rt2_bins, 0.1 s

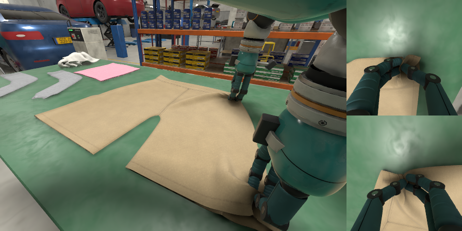R 629 -215 839, 4 5 -100, -98 19 -3, 0, tips 0 -3 142, 12 11 144, -12 7 146. L 289 -129 840, 0 0 -100, -87 49 0, 0, tips 0 2 142, 12 -13 146, -12 -15 145. Base. Head 0 34. Camera 196 0 1050, 83 0 -56, 0 -100 0

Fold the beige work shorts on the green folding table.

0 127 129 132 128 128 128 255 128 128 128 128 128 128 128 128 128 130 129 132 128 128 128 255 128 128 128 128 128 128 128 128 128 128 128 128 128 128
